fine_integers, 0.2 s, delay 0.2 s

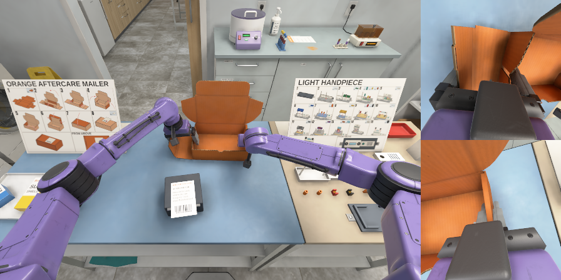R 650 -155 31, 66 -3 -75, -4 -100 0, 13. L 645 108 28, 13 -21 -97, -8 -98 20, 94. Base. Head 0 49. Camera 127 0 629, 66 0 -75, 0 -100 0
65009,-15503,3141,29238,-570,11058,1343,64453,10826,2813,29217,-1006,1978,9400,0,0,0,13,8495

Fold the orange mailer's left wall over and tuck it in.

65129,-15458,2695,29152,-627,11222,861,64339,9534,3274,29226,-877,1991,9400,0,0,-4,8,8492
